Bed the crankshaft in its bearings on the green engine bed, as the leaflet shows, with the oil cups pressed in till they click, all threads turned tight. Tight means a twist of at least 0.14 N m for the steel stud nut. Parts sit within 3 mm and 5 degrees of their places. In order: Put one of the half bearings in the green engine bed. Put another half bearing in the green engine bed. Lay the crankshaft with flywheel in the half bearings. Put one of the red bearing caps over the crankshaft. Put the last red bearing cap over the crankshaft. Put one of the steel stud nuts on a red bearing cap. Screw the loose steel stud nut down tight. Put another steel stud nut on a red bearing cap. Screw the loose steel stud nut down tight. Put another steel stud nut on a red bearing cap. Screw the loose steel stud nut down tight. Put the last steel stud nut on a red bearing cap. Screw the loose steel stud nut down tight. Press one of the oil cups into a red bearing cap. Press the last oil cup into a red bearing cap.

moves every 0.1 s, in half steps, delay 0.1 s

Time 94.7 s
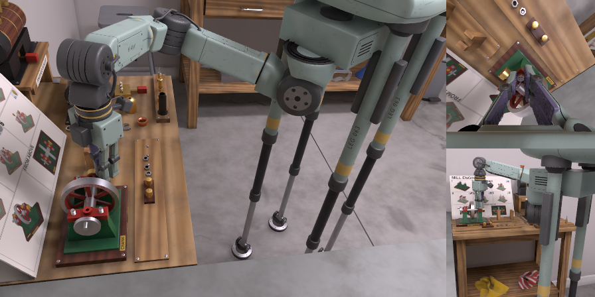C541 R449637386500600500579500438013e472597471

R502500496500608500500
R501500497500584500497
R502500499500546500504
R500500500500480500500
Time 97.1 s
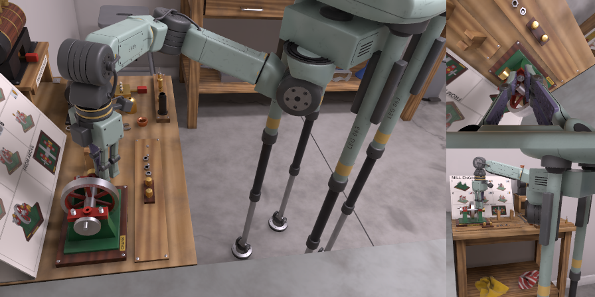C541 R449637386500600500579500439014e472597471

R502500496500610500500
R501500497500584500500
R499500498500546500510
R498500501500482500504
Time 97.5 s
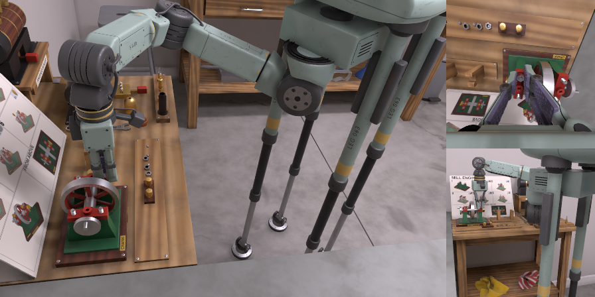C541 R449637386500600500523500403013e473593471

R499500503500422500500
R499500503500392500500
R499500503500392500493
R498500501500424500500
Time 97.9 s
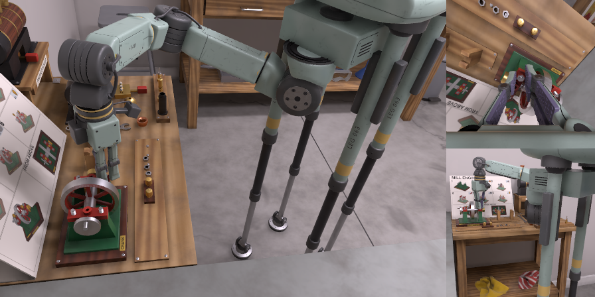C541 R449637386500600500576500435015e472597471

R498500501500460500500
R498500501500484500500
R500500500500496500495
hold
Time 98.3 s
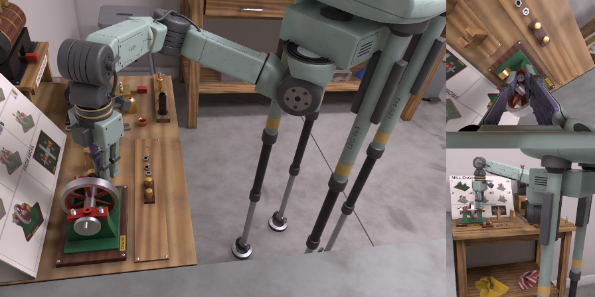C541 R449637386500600500587500450014e472598471

hold
R502500499500546500500
R502500499500592500500e507478503
R502500496500612500500
R501500497500608500500
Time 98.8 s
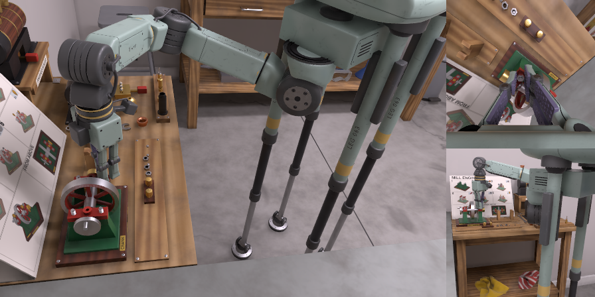C541 R449637386500600500567500425014e473596471

R501500497500574500500
R500500500500534500510
R500500500500470500503
R499500503500416500500
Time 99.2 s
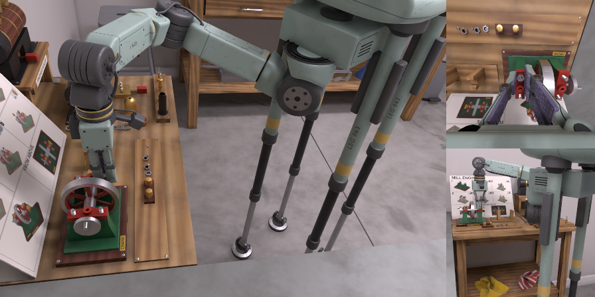C541 R449637386500600500520500402015e473593471

R498500504500390500500
R498500504500390500500
R498500501500416500500
R500500500500452500493
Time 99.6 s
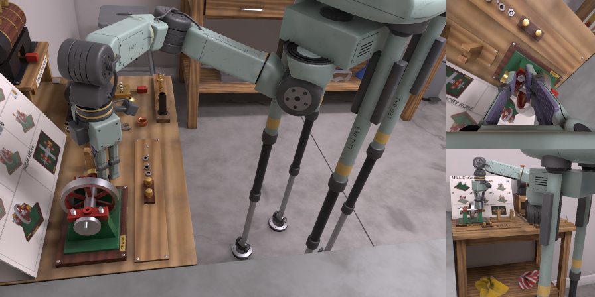C541 R449637386500600500576500435017e472597471

R500500500500518500500
R502500499500578500500
R503500498502608499500
R503500498502612499496e509468499
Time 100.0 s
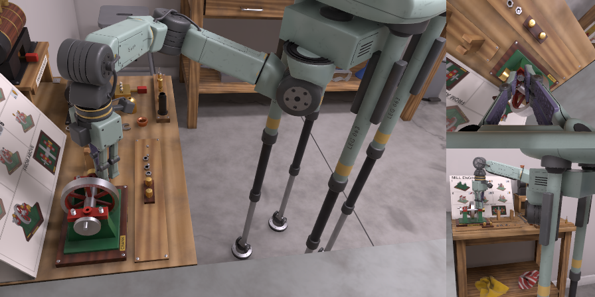C541 R449637386500600500573500432013e472597471

R503500498500588500500
R502498499500550500510
R503498501500482500504
R501498502500422500500
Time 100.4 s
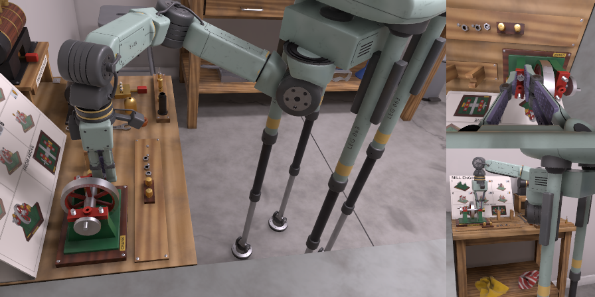C541 R449637386500600500521500402012e474592471

R499498503500392500500
R499498503500390500500
R499498503500414500500
R499500503500454500496
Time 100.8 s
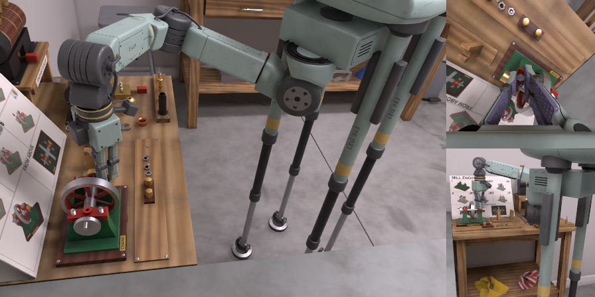C541 R449637386499600500581500442016e472597471

R500502500502518499500
R502502499502578499500
R503502498500608500500
R503502498500612500500
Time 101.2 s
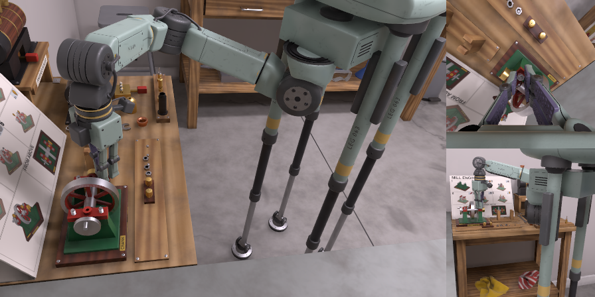C541 R449637386500600500573500432013e472596471

R503502498499588498500
R502500499499550498510
R503500501500482500504
R501500502500424500500
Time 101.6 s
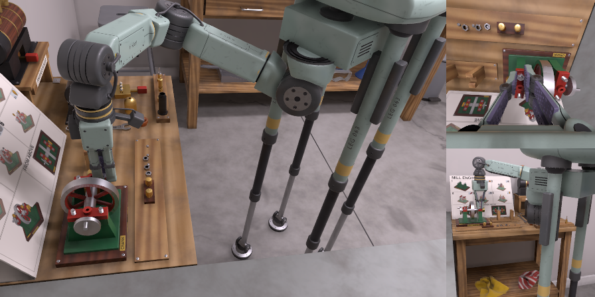C541 R449637386500600500523500403014e473593471

R499500503500394500500
R497502502500392500500
R497500502500416500500
R498500501500452500493
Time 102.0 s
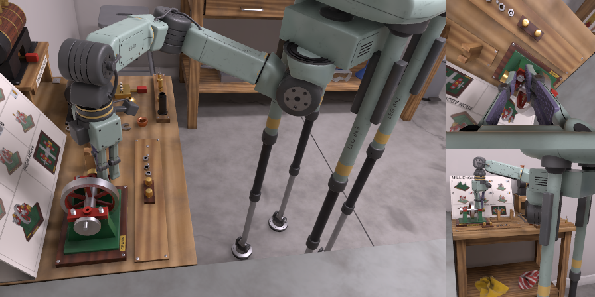C541 R449637386500600500576500435017e472597471

R500500500500518500500
R503500498500578500500
R503500498502608499500
R502500496502608499497e509468499
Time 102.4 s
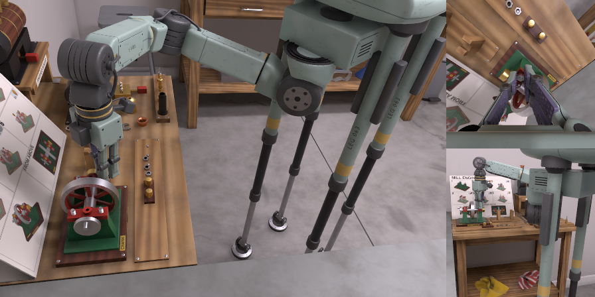C541 R449637386500600500572500431013e472597471

R501500497500584500500
R502500499500548500504
R500500500500482500500
R499500503500422500500
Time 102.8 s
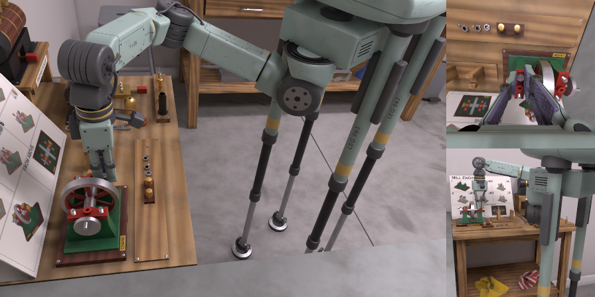C541 R449637386500600500521500402013e474592471

R498500504500392500500
R498500504500390500500
R497500502500416500500
R498500501500452500493
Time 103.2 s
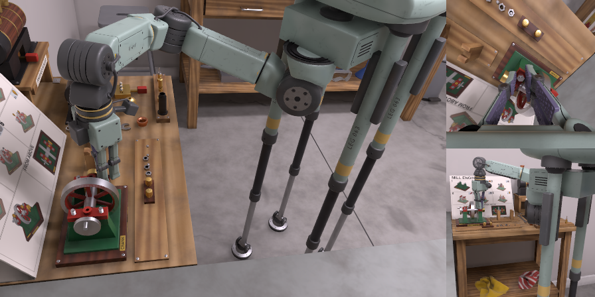C541 R449637386500600500581500442017e472597471

R502500499500520500500
R503500498500580500500
R502500496500608500500
R501500497500608500500
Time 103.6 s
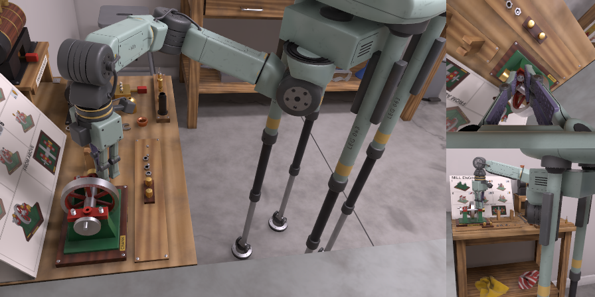C541 R449637386500600500572500430014e473596471

R501500497500584500500
R502500499500546500510
R500500500500482500504
R499500503500422500500
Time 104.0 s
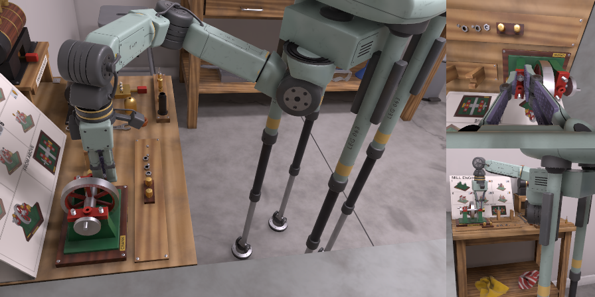C541 R449637386500600500521500402014e473593471

R498500504500390500500
R498500504500392500493
R498500501500424500500
R498500501500460500500
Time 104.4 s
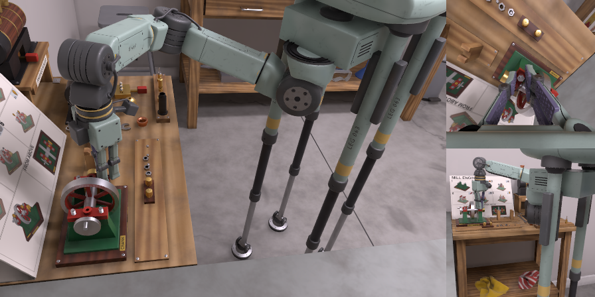C541 R449637386500600500581500441015e472598471

hold
R500500500500496500495
hold
hold
R502500499500546500500
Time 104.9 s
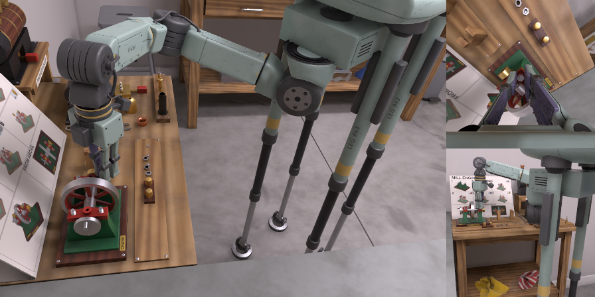C541 R449637386500600500587500450014e472598471

R502500499500592500500
R502500496500612500500
R501500497502608499500
R501500497502576499500
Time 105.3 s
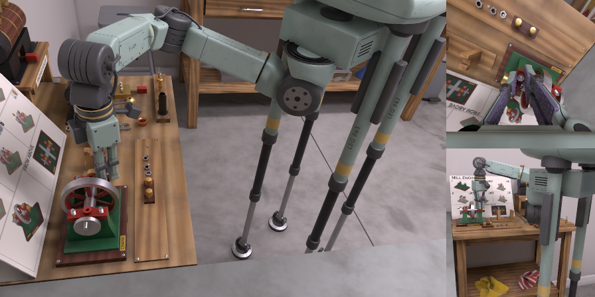C541 R449637386500600500540500409014e473594471

R500500500500530500510
R500500500500470500503
R499500503500418500500
R499500503500390500500e496516500
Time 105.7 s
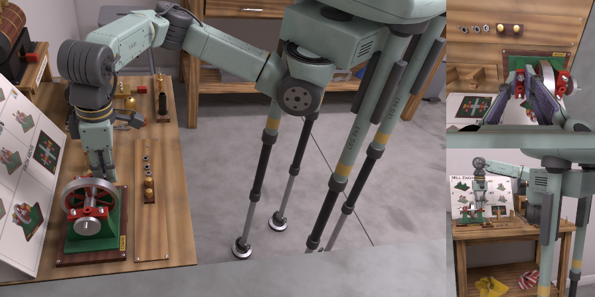C541 R449637386500600500527500404017e473594471

R498500504501392502500
R497498502500416500500
R498500501500454500493
R500502500500518500500
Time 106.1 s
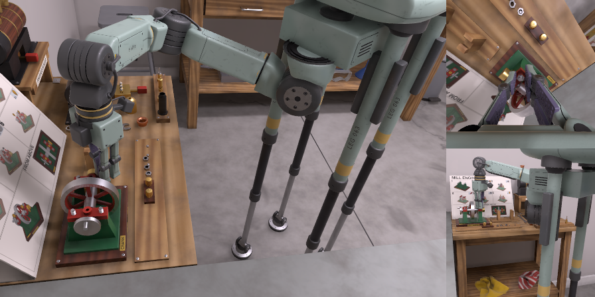C541 R449637386500600500586500450016e472598471

R502500499500578500500
R503500498500610500500
R503500498500610500496
R503500498500586500500
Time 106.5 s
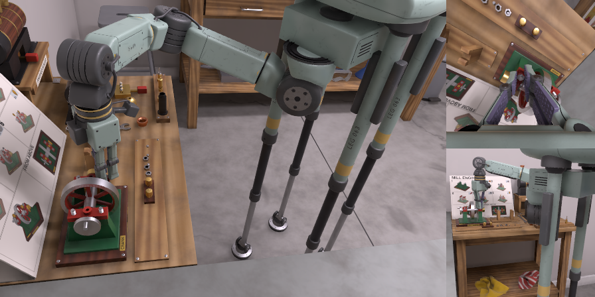C541 R449637386500600500557500418013e473595471

R502500499500550500510
R503500501500482500504
R501500502500422500500
R499500503500392500500
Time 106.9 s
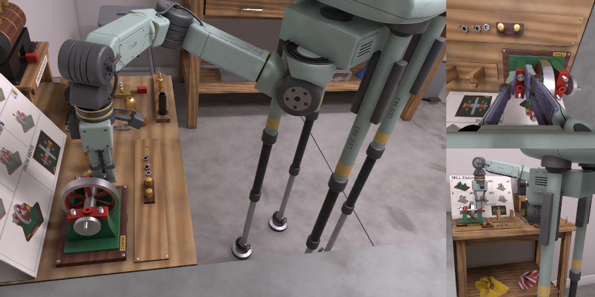C541 R449637386499600500528500404017e473594471

R498500504502394499500
R498500501502416499500
R498500501500452500493
R500500500500518500500
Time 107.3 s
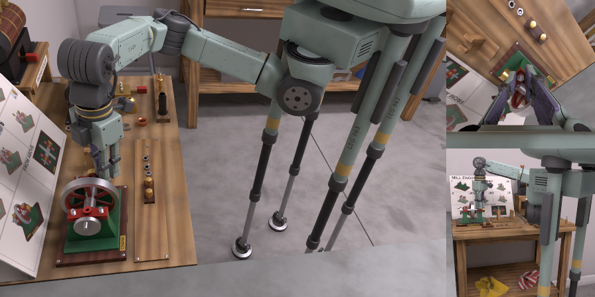C541 R449637386500600500586500449016e472598471

R502500499500578500500
R502500496500608500500
R501500497500610500500
R501500497500582500500
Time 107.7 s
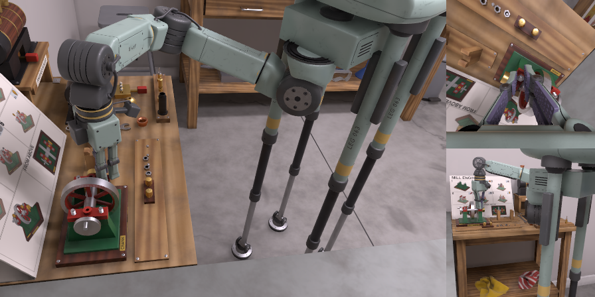C541 R449637386500600500547500412013e473595471

R499500498500546500504
R498500501500482500500
R499500503500422500500
R499500503500394500500
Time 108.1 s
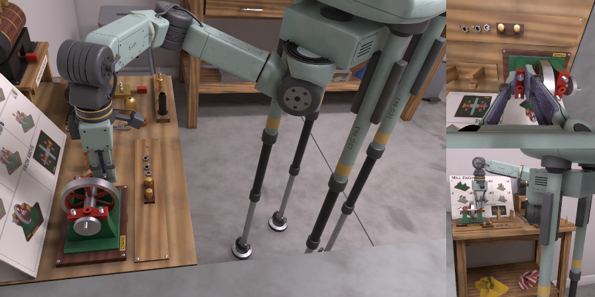C541 R449637386500600500536500407017e473595471

R498500504500390500500
R498500501500414500500
R498500501500454500493
R500500500500520500500
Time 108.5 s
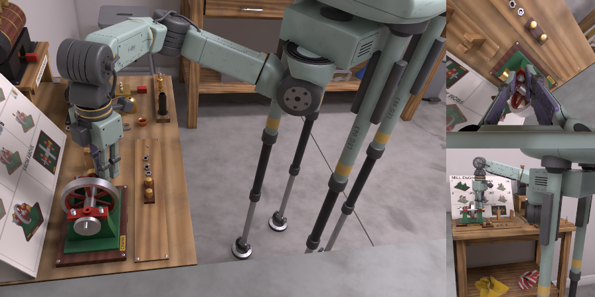C541 R449637386500600500586500450017e472599471

R502500499500578500500e507478503
R502500496500608500500
R502500496500608500500
R501500497500586500500
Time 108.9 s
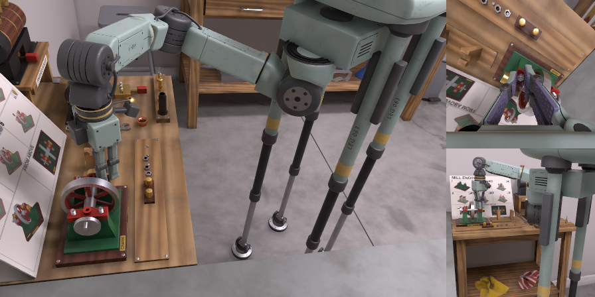C541 R449637386500600500548500412013e473594471

R500500500500546500510
R500500500500482500504
R499500503500422500500
R499500503500392500500
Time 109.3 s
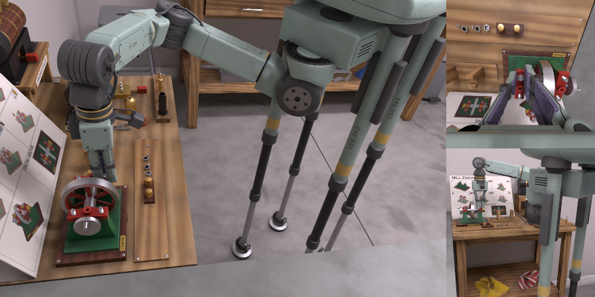C541 R449637386500600500528500404016e473594471

R498500504501390502500
R498500501501416502500
R498500501500450500493
R500500500500518500500
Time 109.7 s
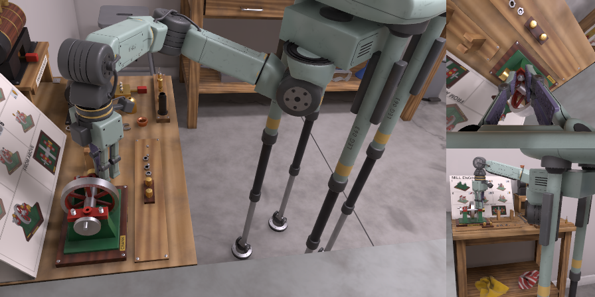C541 R449637386500600500587500450016e472598471

R502500499500580500500
R502500496500610500500
R500500500500482500495
hold
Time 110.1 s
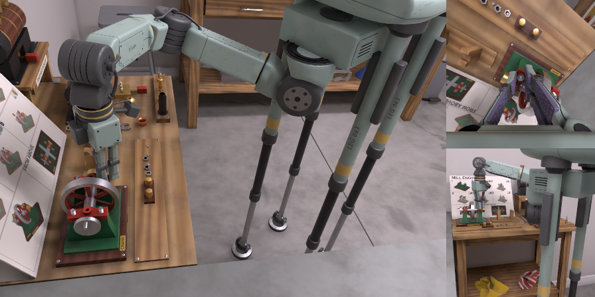C541 R449637386500600500557500418014e473596471

hold
hold
hold
R500500500500500500500
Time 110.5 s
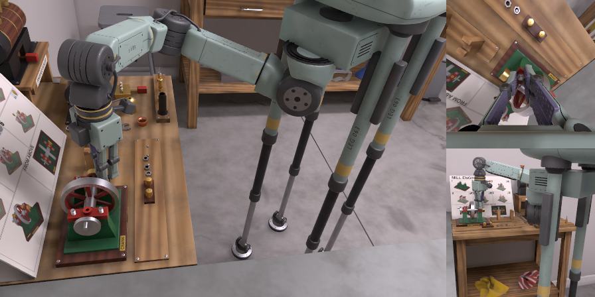C541 R449637386499600500577500436013e472598471

hold
hold
hold
R501500502500500500510
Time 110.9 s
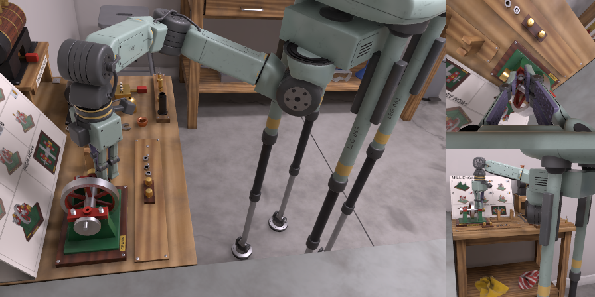C541 R449637386499600500577500436013e472598471

R501500502500500500504
R500500500
hold
hold
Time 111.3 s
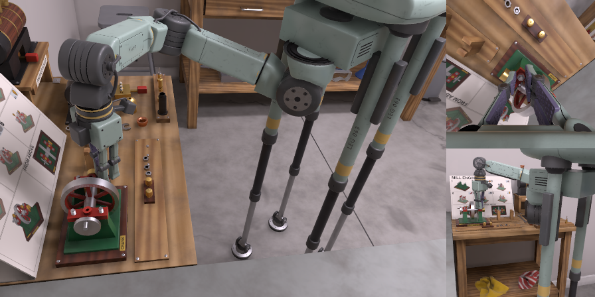C541 R449637386499600500577500436017e472598471

hold
R501500502502478499500
R502498503501462497500
R504498502501470497500
hold
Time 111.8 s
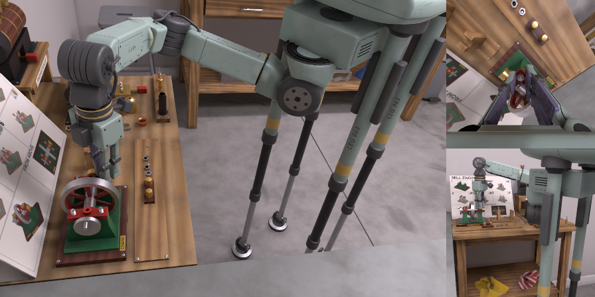C541 R449637386500600500585500448017e472598471

R500500500
hold
R500500500500500500483
R500500500
hold
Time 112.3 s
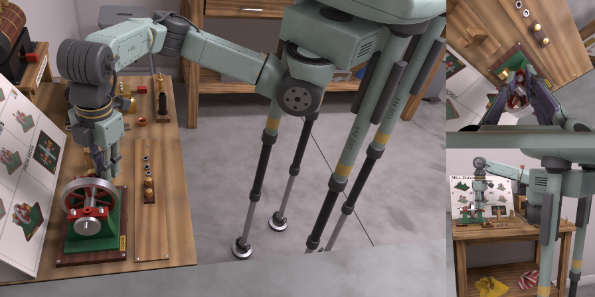C541 R449637386501600500587500452017e472599471

hold
hold
hold
hold
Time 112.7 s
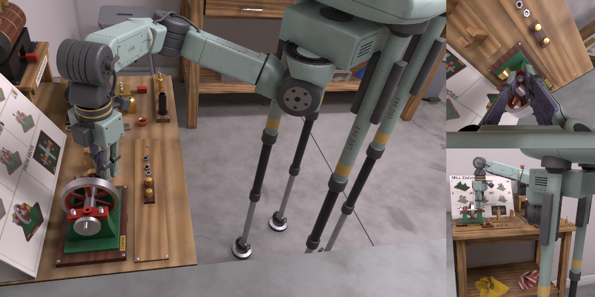C541 R449637387501600500587500452013e472599471

R502500499500506500500
R502500499500512500500
R502500499500514500500
R502500499500514500500
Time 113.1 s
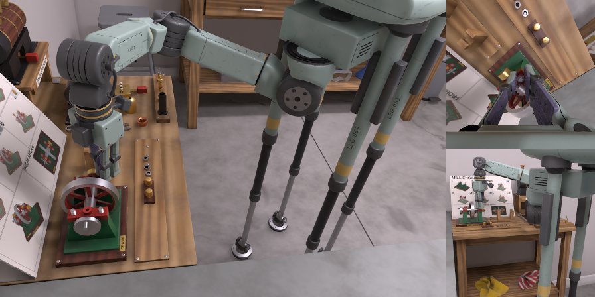C541 R449637387501600500585500448013e472598471

R502500499500516500500
R502500499500516500500
R502500499500514500500
R502500499500514500500
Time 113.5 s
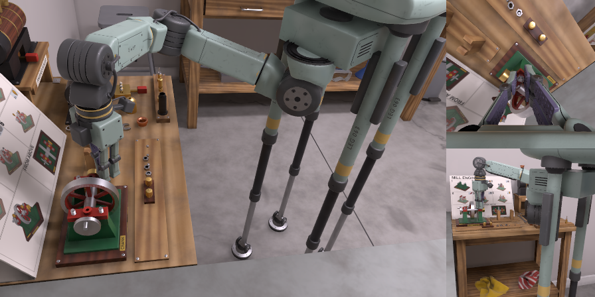C541 R449637386501600500578500438013e472598471

R502500499500516500500
R502500499500516500500
R502500499500512500500
R502500499500508500500
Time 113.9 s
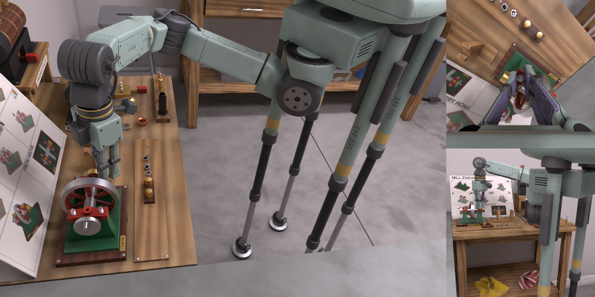C541 R449637386500600500573500431013e472597471

R502500499500506500500
R502500499500506500500
R500500500500498500500
hold
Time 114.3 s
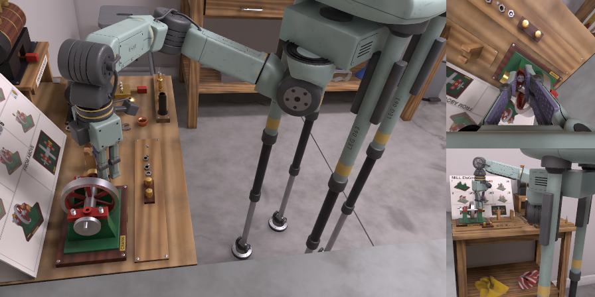C541 R449637386500600500570500428013e472597471

hold
hold
hold
R500500500500500500510
R500500500500500500504
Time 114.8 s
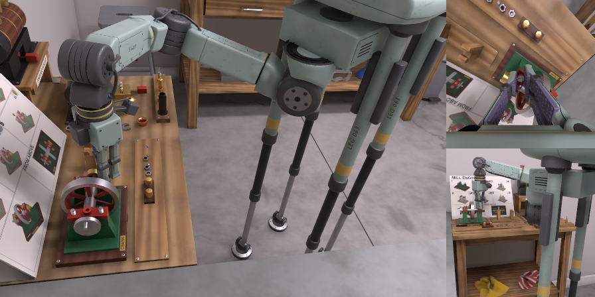C541 R449637386500600500571500430013e472597471

hold
hold
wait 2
R500490500
R501478502498504501500
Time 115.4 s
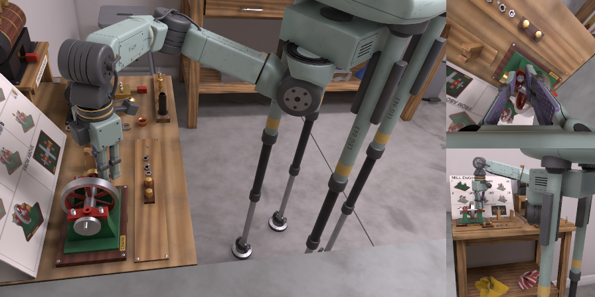C541 R449637386500600500571500430017e472597471

R503472505498512501500
R504476511500520500504
R507484519500534500500
R510494529500548500500
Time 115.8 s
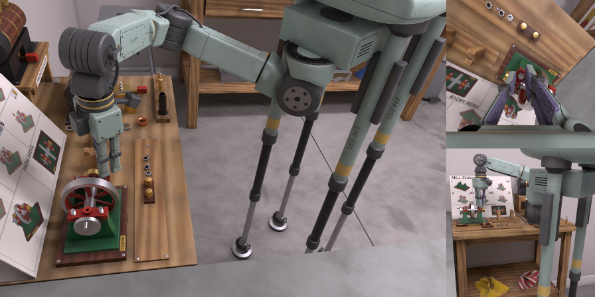C541 R450632388500600500563500422019e474594473

R512498535500560500500
R513500537500564500500
R513502537499566498500
R513504537499566498500
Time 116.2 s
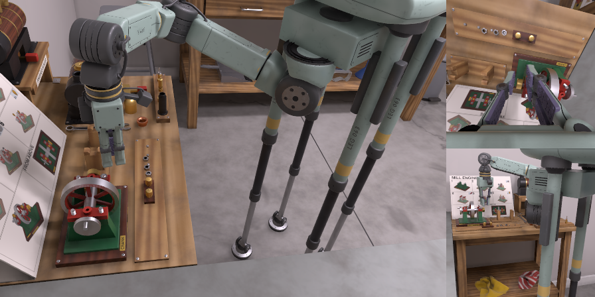C541 R452631394499600500530500404021e476592479

R512510535502566499500
R513516534502566499500
R512520532500568500500
R510522532500566500500
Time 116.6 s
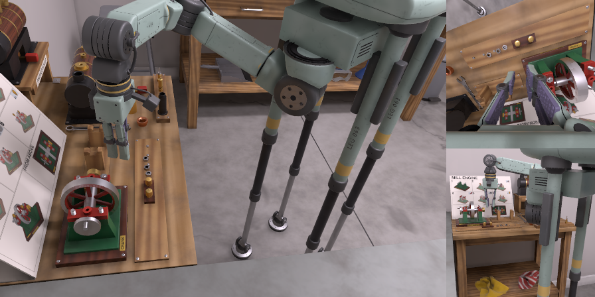C541 R455634402500600500481500402021e480589487

R510522532499566498500
R511522533499566498500e527480533
R512522532500568500500e528478532
R512522532500566500500e516504527
